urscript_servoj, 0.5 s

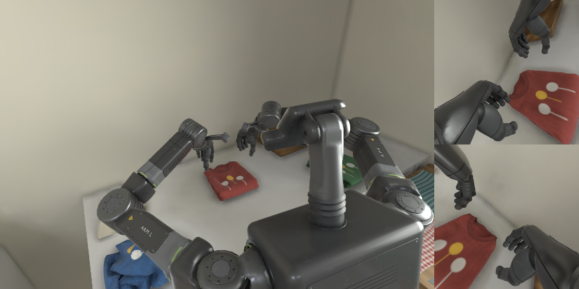R joints 114 33 -82 93 -109 75 -133, 631 -86 119, 0 1 -100, 96 27 0, 41, tips 15 19 124, 21 75 125, 4 76 125, -13 76 122, -27 78 109. L joints 104 35 -68 98 71 -79 32, 605 90 119, 0 -1 -100, -88 48 0, 41, tips 15 -19 125, 21 -75 125, 4 -75 125, -12 -76 122, -27 -78 109. Torso joints 113. Base. Camera -154 299 675, 82 -27 -51, -34 -94 -5
servoj([1.9920, 0.5674, -1.4366, 1.6230, -1.9014, 1.3075, -2.3236]) # right
rq_move(146) # right
set_thumb([0.015, 0.019, 0.124]) # right
set_index([0.021, 0.075, 0.125]) # right
set_middle([0.004, 0.076, 0.125]) # right
set_ring([-0.013, 0.076, 0.122]) # right
set_little([-0.027, 0.078, 0.109]) # right
servoj([1.8111, 0.6095, -1.1807, 1.7025, 1.2387, -1.3791, 0.5536]) # left
rq_move(147) # left
set_thumb([0.015, -0.019, 0.125]) # left
set_index([0.021, -0.075, 0.125]) # left
set_middle([0.004, -0.075, 0.125]) # left
set_ring([-0.012, -0.076, 0.122]) # left
set_little([-0.027, -0.078, 0.109]) # left
set_torso([0.113])
set_base([0.000, 0.000, 0.0000])

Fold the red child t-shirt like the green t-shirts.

servoj([1.9522, 0.5068, -1.4579, 1.5533, -1.9847, 1.2573, -2.2377]) # right
rq_move(138) # right
set_thumb([0.015, 0.017, 0.124]) # right
set_index([0.021, 0.076, 0.125]) # right
set_middle([0.004, 0.077, 0.125]) # right
set_ring([-0.013, 0.077, 0.122]) # right
set_little([-0.027, 0.079, 0.109]) # right
servoj([1.7590, 0.5356, -1.1646, 1.5140, 1.3064, -1.2624, 0.2705]) # left
rq_move(139) # left
set_thumb([0.015, -0.017, 0.124]) # left
set_index([0.021, -0.076, 0.125]) # left
set_middle([0.004, -0.077, 0.125]) # left
set_ring([-0.012, -0.077, 0.122]) # left
set_little([-0.027, -0.079, 0.109]) # left
set_base([0.000, 0.000, 0.0001])
